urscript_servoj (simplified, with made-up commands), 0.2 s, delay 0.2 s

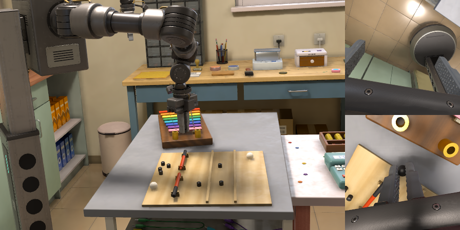R joints 88 56 -117 118 -65 -15 -137, 399 -371 885, 0 0 -100, 96 28 0, 12. L joints 129 38 -124 109 -73 26 136, 498 307 1155, 0 0 -100, -34 -94 0, 110. Torso joints 811. Base. Camera -386 -1871 1413, 43 86 -27, 89 -46 -7
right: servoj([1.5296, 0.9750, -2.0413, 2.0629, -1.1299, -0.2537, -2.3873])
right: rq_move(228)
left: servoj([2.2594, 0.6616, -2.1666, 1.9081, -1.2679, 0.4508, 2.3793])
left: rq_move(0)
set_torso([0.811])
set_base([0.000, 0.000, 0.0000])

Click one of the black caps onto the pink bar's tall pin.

right: servoj([1.5528, 0.7479, -2.0086, 1.8924, -1.1442, -0.1543, -2.3098])
right: rq_move(254)
left: servoj([2.2600, 0.6618, -2.1656, 1.9102, -1.2678, 0.4508, 2.3814])
set_base([0.000, 0.000, -0.0004])
